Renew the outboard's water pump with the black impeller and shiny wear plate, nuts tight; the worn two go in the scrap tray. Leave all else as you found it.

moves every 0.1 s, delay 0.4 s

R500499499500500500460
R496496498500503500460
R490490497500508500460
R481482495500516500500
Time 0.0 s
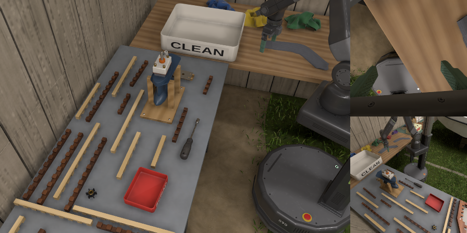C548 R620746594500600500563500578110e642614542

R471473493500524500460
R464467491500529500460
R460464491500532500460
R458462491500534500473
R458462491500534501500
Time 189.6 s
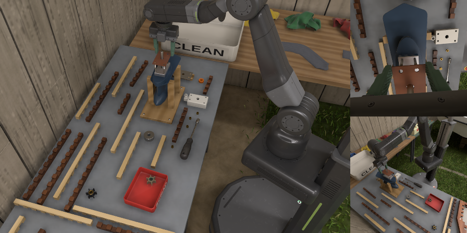C548 R493708531500600500597500474058e557616473

R491498454500484500500
R489505444500483500500
R489510441500483500500
R489517441500482500500
R489522443499482501500
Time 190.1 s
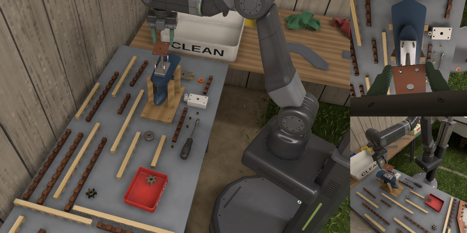C548 R491693523500600500599500487058e562612467

R490527445499482501500
R491530446499483500500
R490531447499483500500
R490531447500482500500
R490531447500482500500
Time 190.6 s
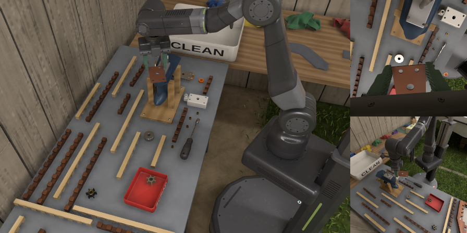C548 R484702488500600501597500525058e562609452

R490532447499482500500
R490531448499482501500
R491531448499483501500
R491531447499483500500
R490531447500482500500
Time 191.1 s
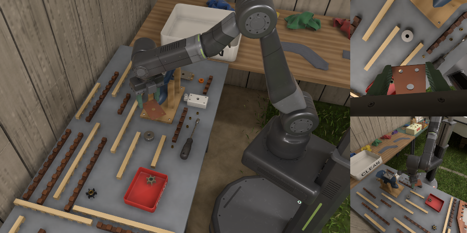C548 R478720458501600501583499556058e554613441

R490531448500482501500
R491531448499483500500
R491529451499484500500
R491526456499485500500
R494519467499489500500
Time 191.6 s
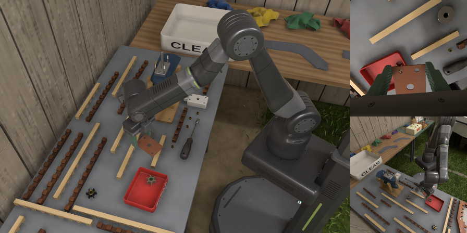C548 R472739428500600501559499581058e543622426

R497512479500493501500
R499504491
R500500498499499500500
hold
R501499500500500500500
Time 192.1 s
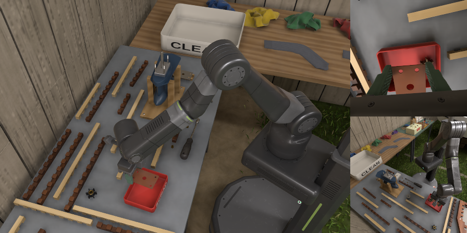C548 R468753405500600500536500593058e536632413

hold
hold
R501504501
R501510501
R501516501
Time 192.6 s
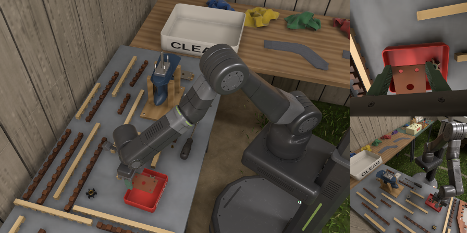C548 R467754403500600500534500594058e536633413

R502521500
R501527500
R501530500
R501524500
R501516500
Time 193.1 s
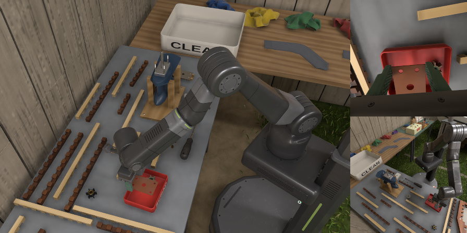C548 R468758404500600500534500594058e534635412

R501510501
R501506501500500500511
R501502500
hold
R501499500
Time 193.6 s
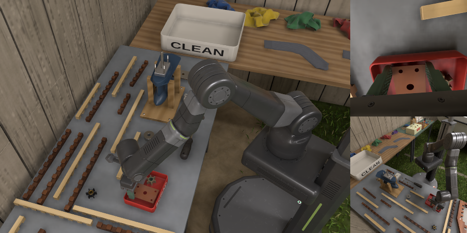C548 R468772404500600500534500594058e528643410

hold
hold
hold
hold
R501499501
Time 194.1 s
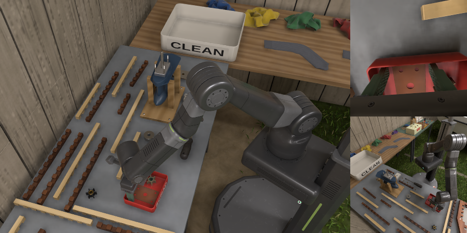C548 R468774404500600500534500594069e527644410

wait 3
R501497500
R501493500
R501489501
R501486501
R501480500
R501475501500502500506
R502470505500509500500
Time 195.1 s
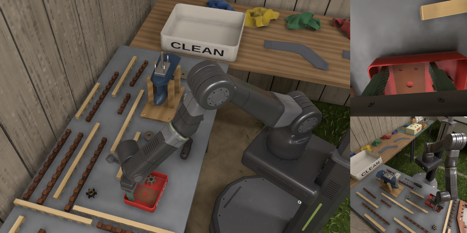C548 R468772404500600500534500594069e528643410

R505466512500516500500
R510465527500522500500
R516467542500526500500
R518468550500527500500
R519469552500528500500
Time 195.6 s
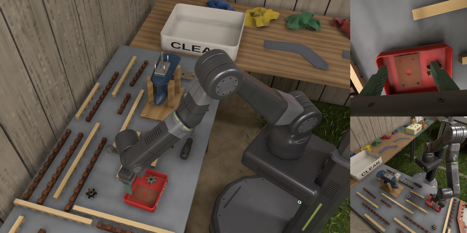C548 R468759405500600500543500590075e533636412

R519470552500528500500
R519470551501527500500
R519470551501527500500
R519470552500527500500
R519470552500527499500
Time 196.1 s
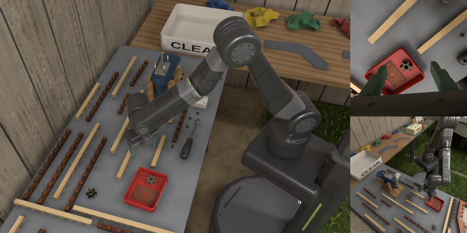C548 R476741430500600499581500558075e544622427

R518469551500528499500
R518469551501528500500
R519470552501527500500
R519470552500527500500
R519470552500527500500
